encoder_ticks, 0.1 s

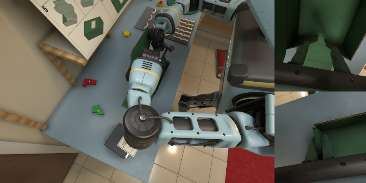R joints 103 31 -98 101 -75 86 -108, 371 -111 38, -47 4 -88, 7 100 1, 10. L joints 118 27 -106 110 -93 75 -11, 434 86 77, 1 -1 -100, -100 7 -1, 52. Torso joints 422. Base. Camera 369 444 726, 12 -40 -91, -93 -38 5
3220,2399,933,3201,1192,3021,823,10,3386,2358,848,3301,990,2905,1922,52,422,0,0,2048

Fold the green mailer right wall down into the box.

3219,2393,930,3194,1190,3025,823,9,3376,2356,839,3289,987,2903,1915,54,422,0,0,2048
